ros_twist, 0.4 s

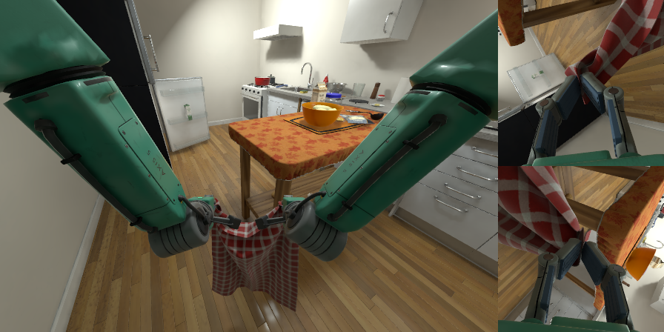R 489 -107 896, 82 -1 -57, 57 0 82, 3. L 490 114 896, 82 0 -57, -57 0 -82, 3. Base. Head 0 32. Camera 132 2 1254, 85 0 -53, 0 -100 0

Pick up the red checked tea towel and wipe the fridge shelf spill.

right_twist: {linear: {x: 0.000, y: 0.001, z: 0.000}, angular: {x: 0.00, y: 0.00, z: 0.00}}
right_gripper: {position: 0.000}
left_twist: {linear: {x: 0.000, y: 0.001, z: 0.000}, angular: {x: 0.00, y: 0.00, z: 0.00}}
left_gripper: {position: 0.000}
cmd_vel: {linear: {x: -0.061, y: 0.096}, angular: {z: 0.031}}
head: {pan: 0.00, tilt: 0.00}
